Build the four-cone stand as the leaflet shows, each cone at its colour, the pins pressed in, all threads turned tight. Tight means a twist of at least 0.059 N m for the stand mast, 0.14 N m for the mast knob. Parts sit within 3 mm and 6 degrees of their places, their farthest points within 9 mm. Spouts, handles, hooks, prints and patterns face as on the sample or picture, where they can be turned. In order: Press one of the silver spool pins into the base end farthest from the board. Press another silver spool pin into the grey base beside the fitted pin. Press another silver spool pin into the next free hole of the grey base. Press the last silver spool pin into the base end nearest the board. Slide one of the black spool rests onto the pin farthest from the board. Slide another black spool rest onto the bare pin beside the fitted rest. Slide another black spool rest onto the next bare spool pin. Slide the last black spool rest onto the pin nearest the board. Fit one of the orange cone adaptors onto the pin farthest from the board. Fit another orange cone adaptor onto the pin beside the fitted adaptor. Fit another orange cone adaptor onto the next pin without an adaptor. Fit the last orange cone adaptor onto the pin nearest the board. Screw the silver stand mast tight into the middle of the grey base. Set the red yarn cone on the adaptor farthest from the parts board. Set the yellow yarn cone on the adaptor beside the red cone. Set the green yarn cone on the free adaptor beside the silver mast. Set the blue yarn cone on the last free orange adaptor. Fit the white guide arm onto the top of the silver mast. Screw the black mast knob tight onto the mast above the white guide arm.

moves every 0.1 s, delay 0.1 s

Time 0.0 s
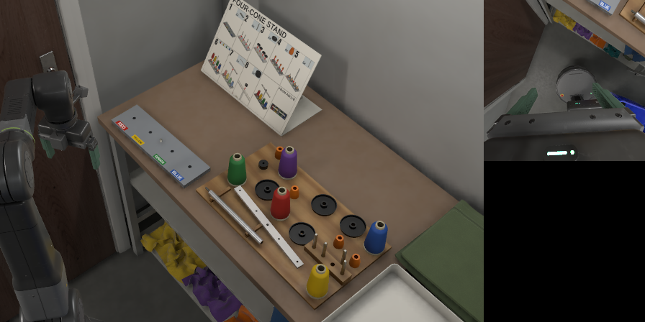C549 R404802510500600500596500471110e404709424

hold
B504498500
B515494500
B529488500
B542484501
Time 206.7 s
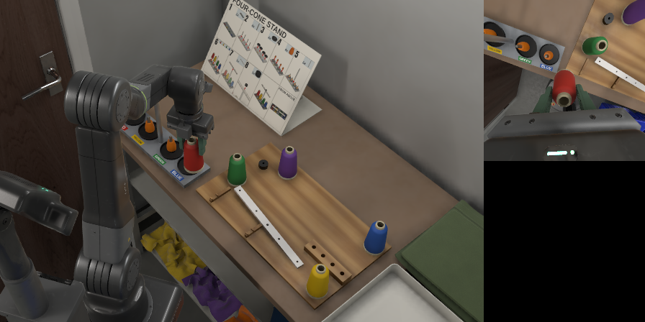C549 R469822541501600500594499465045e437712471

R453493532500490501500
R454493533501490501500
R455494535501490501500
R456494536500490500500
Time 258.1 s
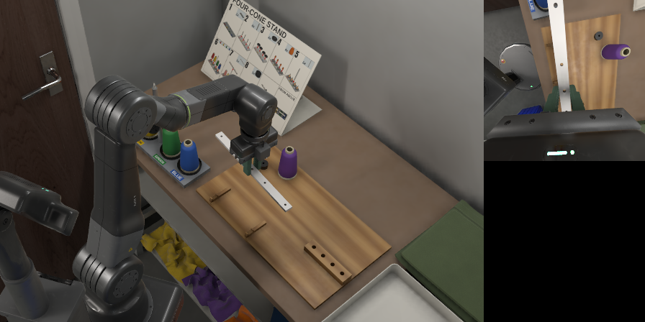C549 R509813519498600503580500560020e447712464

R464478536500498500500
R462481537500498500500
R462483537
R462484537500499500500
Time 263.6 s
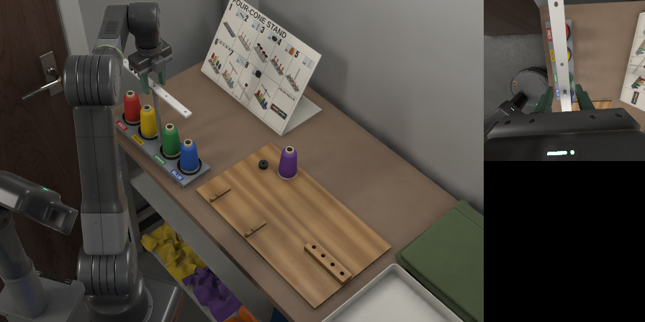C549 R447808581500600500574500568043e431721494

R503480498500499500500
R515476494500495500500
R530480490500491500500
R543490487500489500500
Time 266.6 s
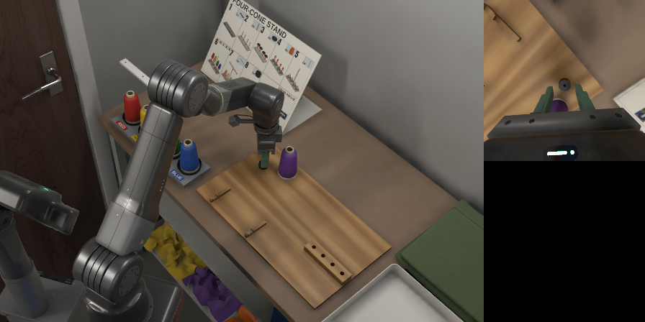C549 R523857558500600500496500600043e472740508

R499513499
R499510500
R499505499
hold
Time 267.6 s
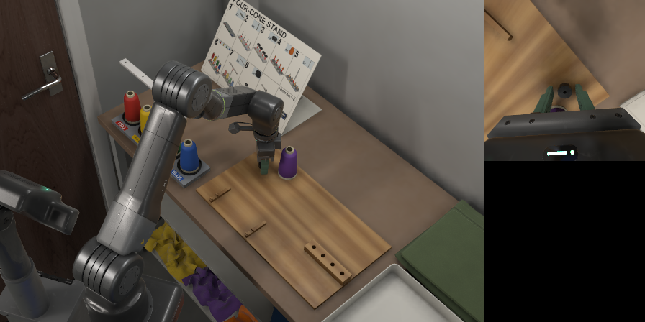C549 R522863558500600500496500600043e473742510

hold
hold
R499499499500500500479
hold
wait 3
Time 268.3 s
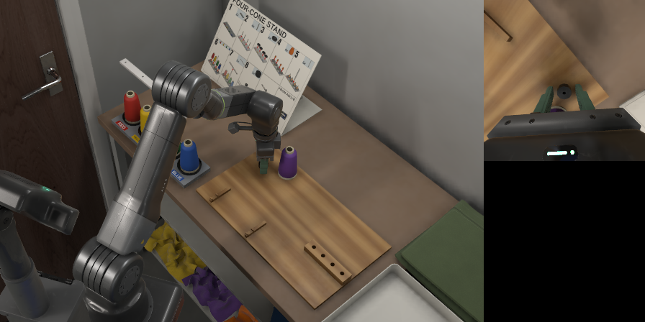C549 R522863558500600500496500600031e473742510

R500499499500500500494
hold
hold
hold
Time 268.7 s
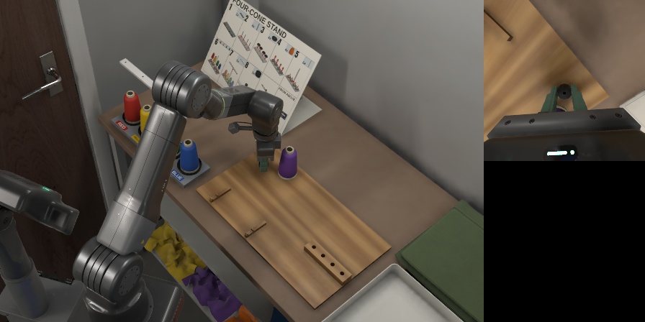C549 R522863558500600500496500600025e473742510

R499491500
R498480500500499500500
R495466500500493500500
R491456502500487500500
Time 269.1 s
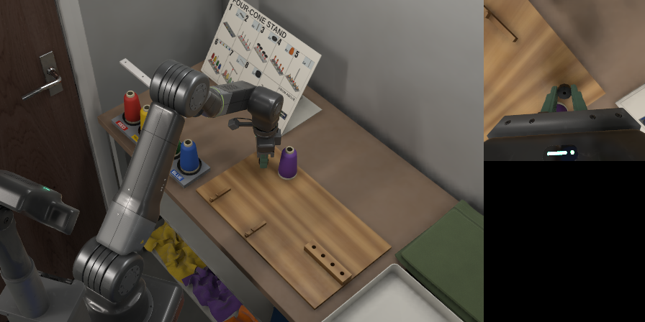C549 R522855558500600500492500600025e470738507

R482453505500483500500
R473455508500482500500
R466458509500481500500
R463462510500481500500
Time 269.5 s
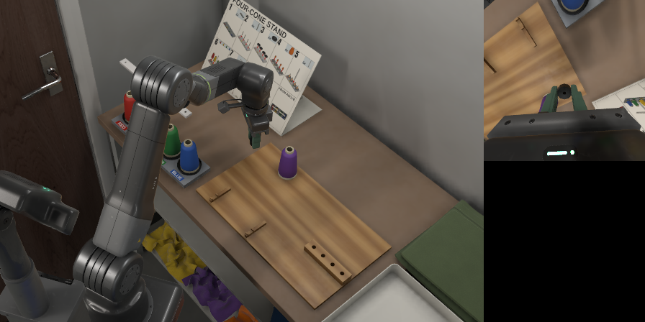C549 R511836561500600500466500594025e461729500

R460465511500482500500
R458467512500482500500
R457469513500481500500
R457470513500481501500
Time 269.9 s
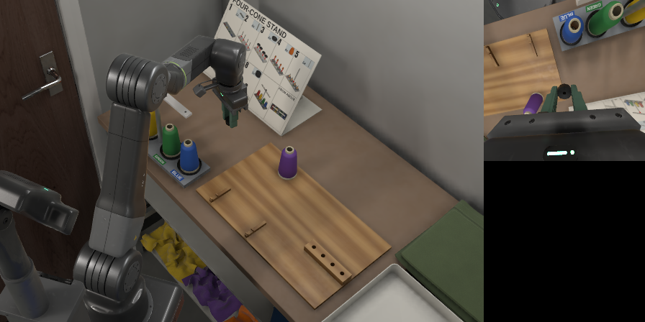C549 R494822567501600500441500581025e450723495

R456471512500482501500
R456471512500482500500
R456471513500481500500
R456471513500481501500
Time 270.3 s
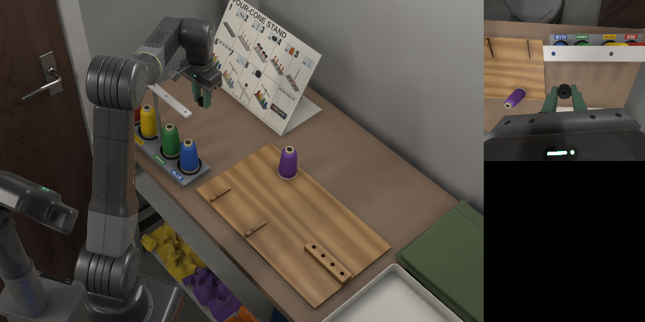C549 R475809573501600500421501561025e441720492

R456472512500482501500
R455473512500482500500
R455477513501483500500
R458482512501485501500
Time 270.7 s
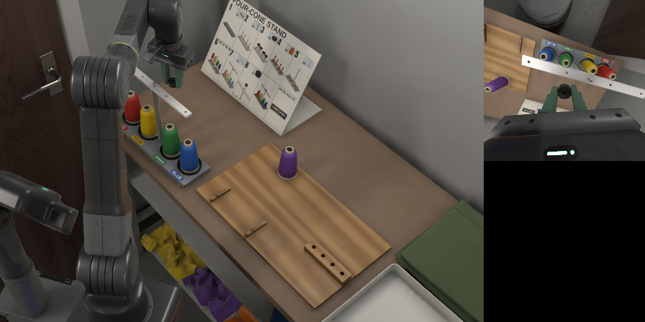C549 R456798578501600500408500538025e434719490

R470494508500491501500
R483505504
R493506501
hold
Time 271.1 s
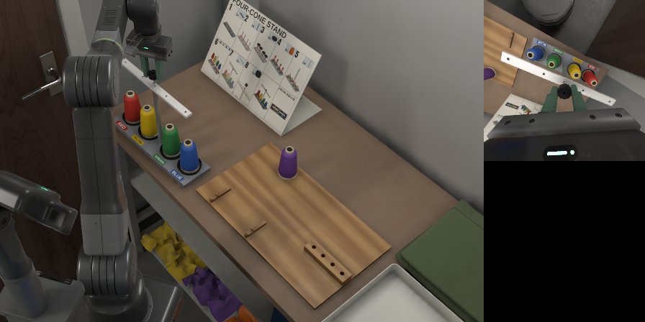C549 R446798581500600500405500531025e431720492

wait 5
R501500499
hold
hold
hold
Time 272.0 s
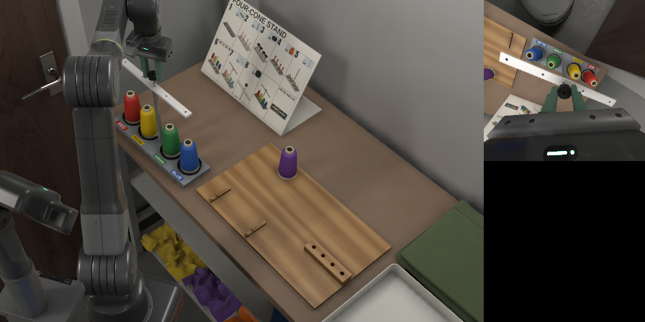C549 R447798581500600500405500531025e431720492

R500504498500499500500
R500509498
R500509499
R500506499
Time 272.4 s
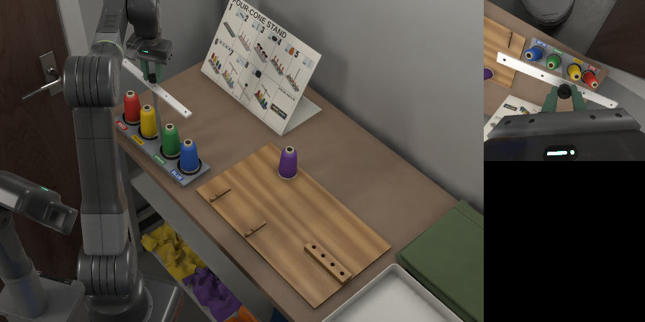C549 R447801581500600500405500530025e431720492

R500505499
R500507499
R500506499
R500505499
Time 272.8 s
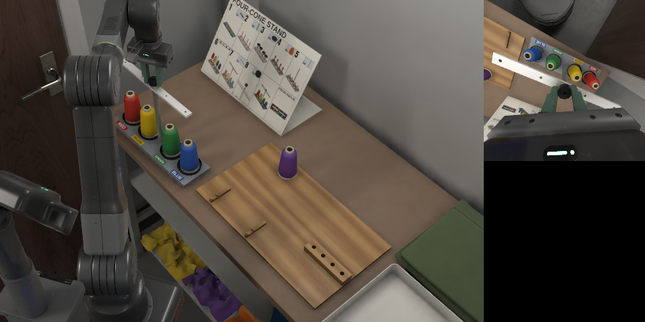C549 R447804581500600500405500530026e431721493

hold
hold
R500502500500518500500
R500502500501537500500
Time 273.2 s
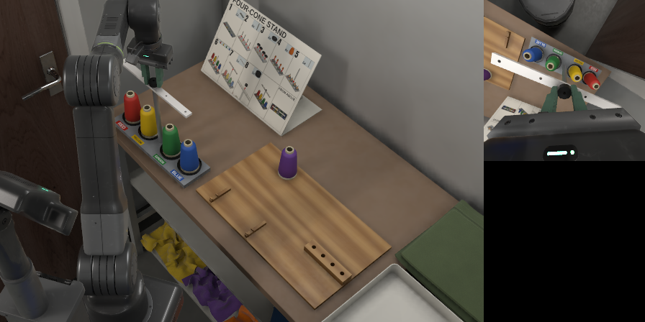C549 R447804581500600500408500539025e431721493

R500502500501549500500
R500502499500554500500
R501502499500556500500
R501502499500556500500
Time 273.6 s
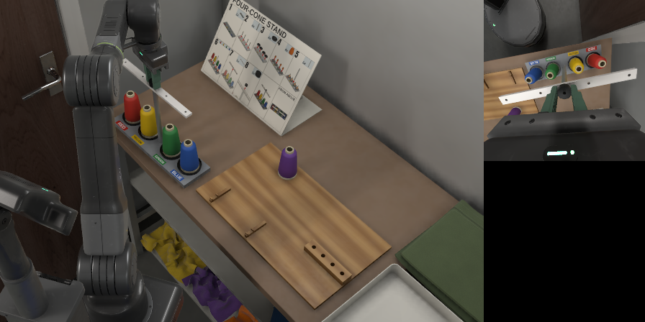C549 R447804581500600500461500592025e431720493

R501501499500556500500
R501501499500557500500
R501501499500557500500
R501501498500557500500
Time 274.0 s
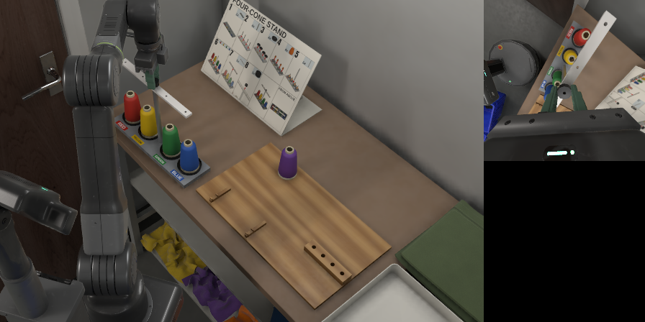C549 R447804581500600500541500591025e431721493

R501501498500557500500
R501501498500556500500
R501501498500556500500
R500501498500557501500
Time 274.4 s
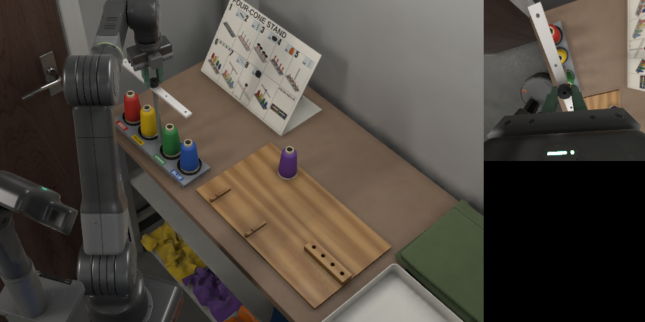C549 R447804581501600500595500531025e431721493

R500500498500557501500
R500500497500556501500
R500500497500556501500
R500500498500557501500
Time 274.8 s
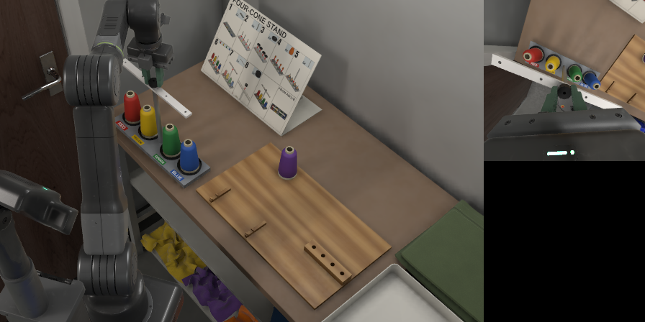C549 R447804581500600500587500450025e431720493

R499500498500557501500
R499500498500557501500
R499500498500556501500
R499499498500556501500
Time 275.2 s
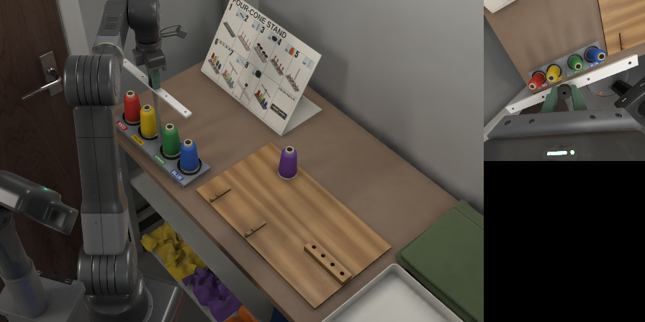C549 R447804581500600500521500402025e431721493

R499499498500556501500
R499499499500557501500
R499499499500557501500
R499499499500555501500
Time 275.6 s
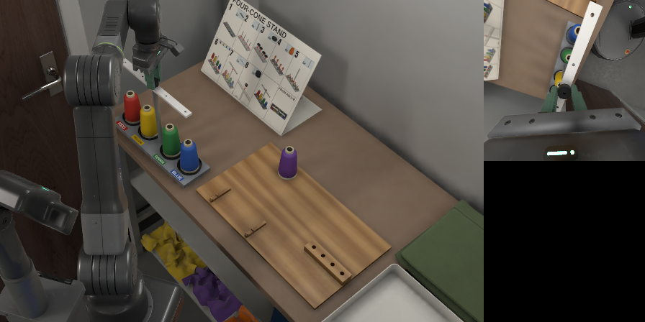C549 R447804581500600500441500419025e431721493

R499499499500551500500
R499499499500543500500
R499499499501526500500
hold
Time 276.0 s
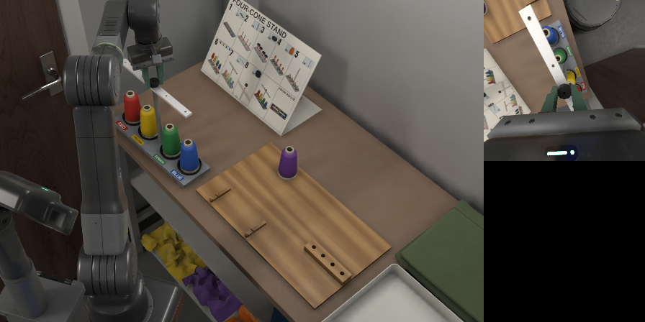C549 R447804581500600500406500467025e431720493

hold
R500499500500500500500
hold
hold
R500499499
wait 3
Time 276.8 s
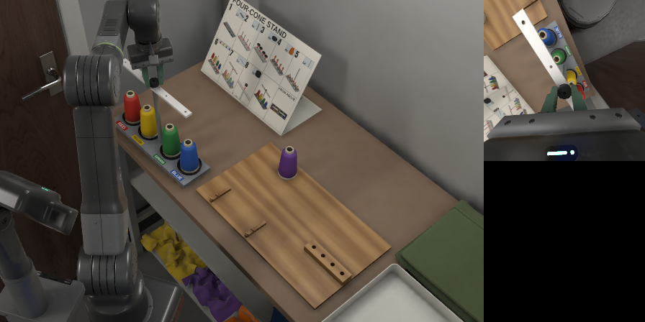C549 R447804581500600500405500468025e431721493

R500499499500500500513
hold
hold
hold
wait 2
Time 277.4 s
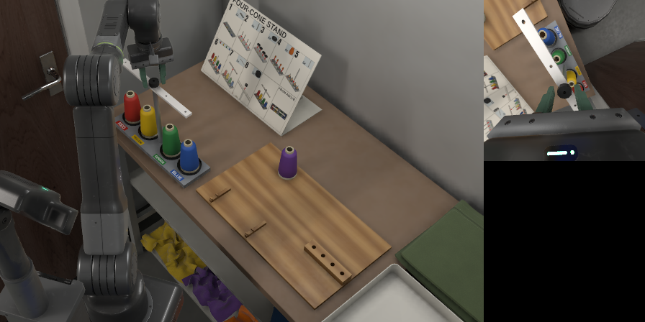C549 R447804581500600500405500468038e431721493

R500499499501482500500
R500499499501463501500
R500499499500452500500
R500499499500447500500
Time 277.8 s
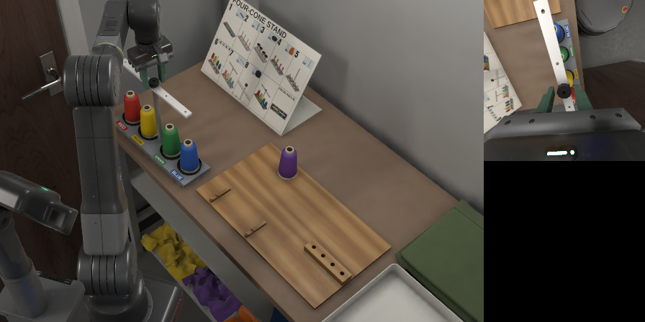C549 R447804581500600500429500430038e431720493

R499500499500444500500
R500499499500444500500
R500499499500444500500
R501499499500444500500
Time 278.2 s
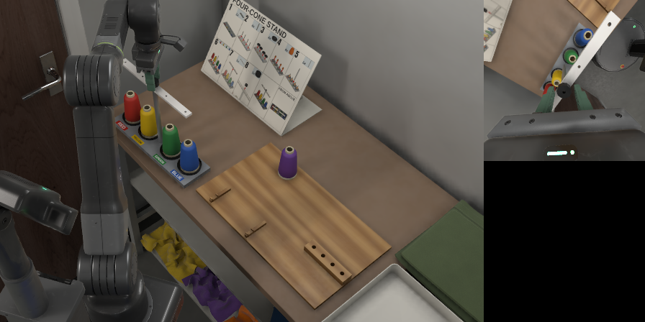C549 R447804581500600500504500400038e431721493

R501500499500444500500
R500500499500444500500
R500499499500444500500
R500499498501444500500
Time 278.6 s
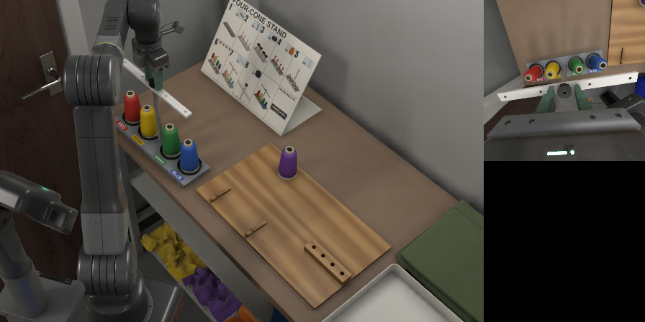C549 R447804581500600499577500436038e431721493

R500499498501444500500
R500499499500445499500
R500499500500445499500
R500500499500444500500
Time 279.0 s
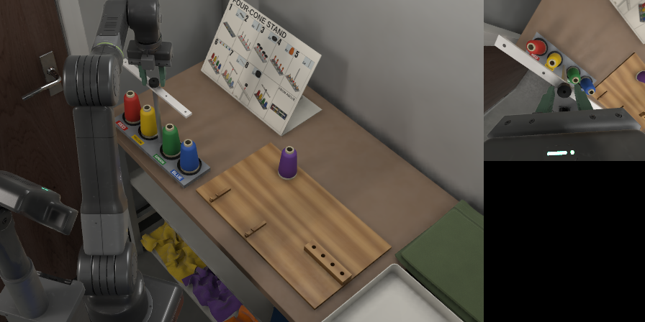C549 R447804581500600500599500513038e431721493

R500499498500444500500
R500499499500444500500
R500499499500444500500
R500499499500444500500
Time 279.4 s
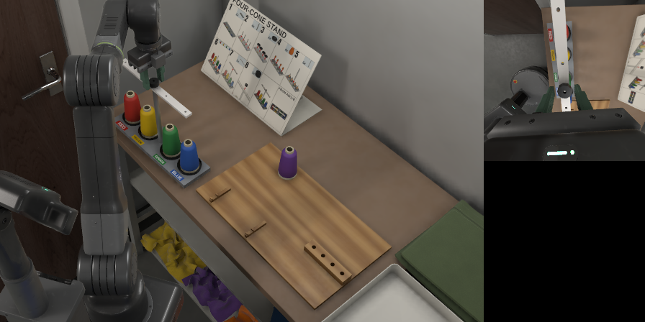C549 R447804581500600500557500582038e431721493

R500499499500444500500
R500499499501444500500
R500500499501444500500
R501499498500444500500
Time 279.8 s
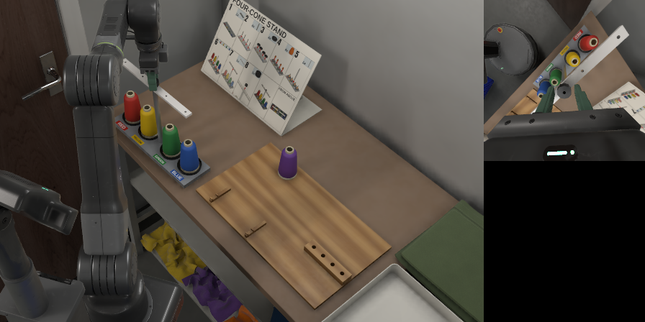C549 R447804581500600500477500597038e431720493

R501499499500444500500
R500499499500445500500
R500500499501450500500
R500500499501457500500
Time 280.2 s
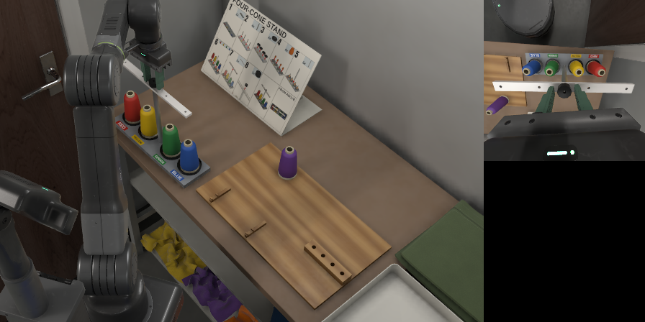C549 R447804581500600500414500551038e431721493

R500499498500474500500
hold
R500499499500499500500
hold
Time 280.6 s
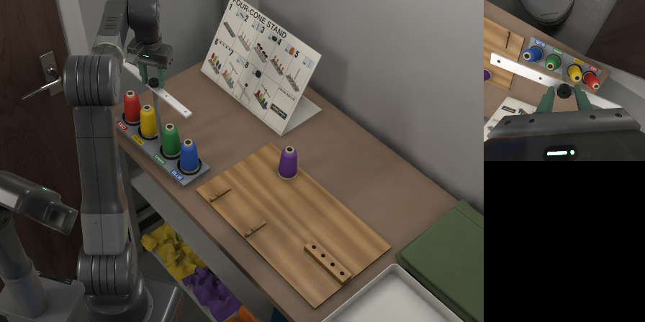C549 R447804581500600500405500530038e431720493

R500499499500500500483
hold
hold
hold
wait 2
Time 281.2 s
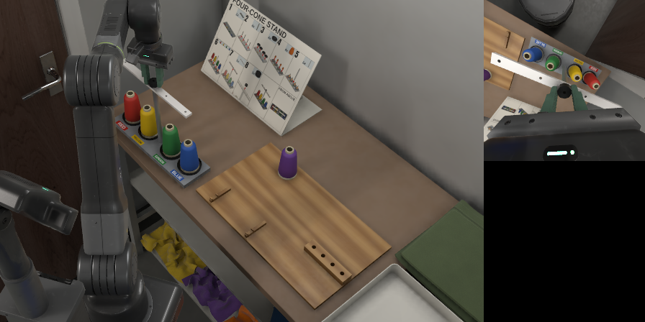C549 R447804581500600500405500530026e431721493

hold
R500500499501500500493
R500500499501500500504
R500500499500500500500
hold
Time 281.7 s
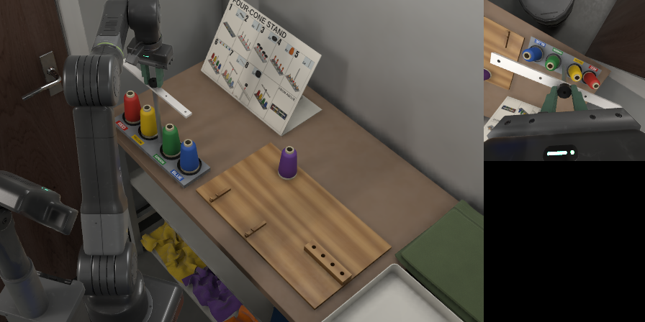C549 R447804581500600500405500530026e431720493

hold
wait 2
R500500499500518500500
R500500499500537500500
R500500499500548500500
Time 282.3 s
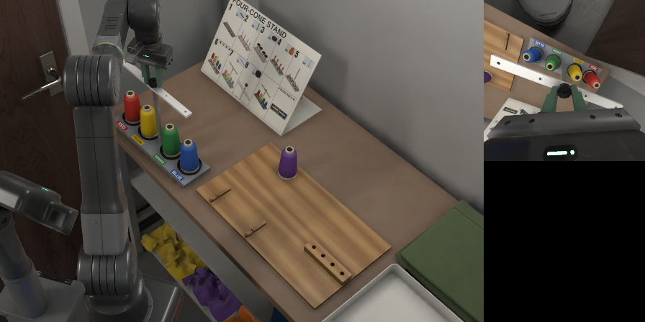C549 R447804581500600500412500547026e431720493

R500500499500553500500
R500500499500555500500
R500500499500556500500
R500500499500556500500
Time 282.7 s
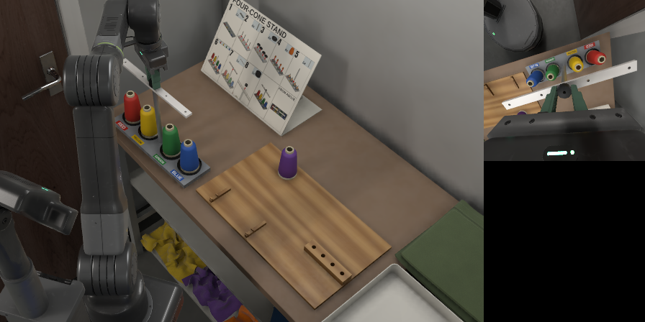C549 R447804581500600500471500596026e431720493

R500499499500556500500
R500499499500556500500
R500499498500556500500
R500499498500556501500
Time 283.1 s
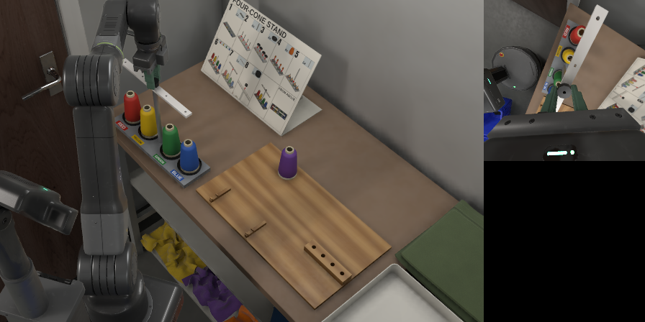C549 R447804581500600500551500586026e431720493

R500499498500556501500
R500499498500556500500
R500499499500556500500
R500499499500556500500
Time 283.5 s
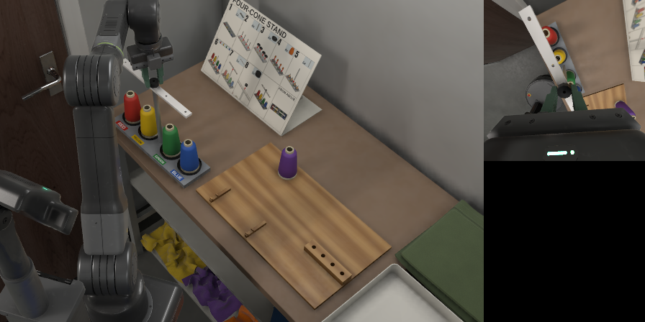C549 R447804581500600500598500520026e431720493

R500499499500556500500
R500499499500555501500
R500499499500555501500
R500499499500556501500
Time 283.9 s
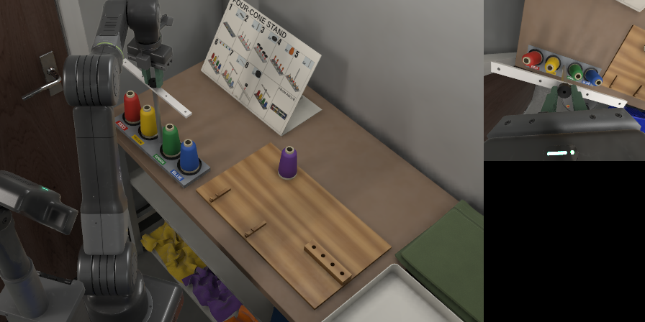C549 R447804581500600500581500441026e431721493

R500499499500556501500
R500499499500556501500
R500499498500556500500
R500499498500556500500
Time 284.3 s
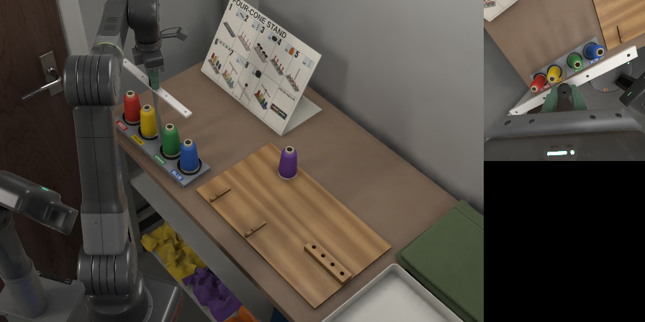C549 R447804581500600499511499401026e431721493

R500499499500556500500
R500499499500556500500
R500499499500555500500
R500499498500551500500
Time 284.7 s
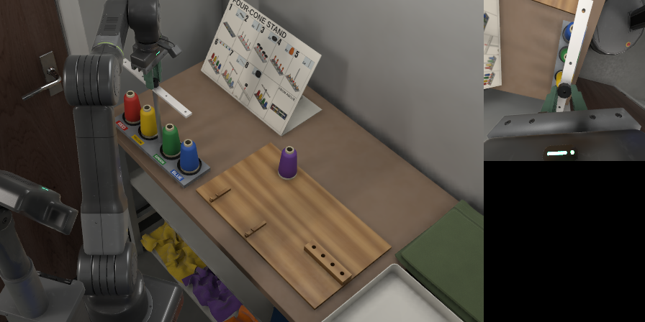C549 R447804581500600500434500425026e431721493

R500499499500543500500
R500499499500526500500
hold
hold
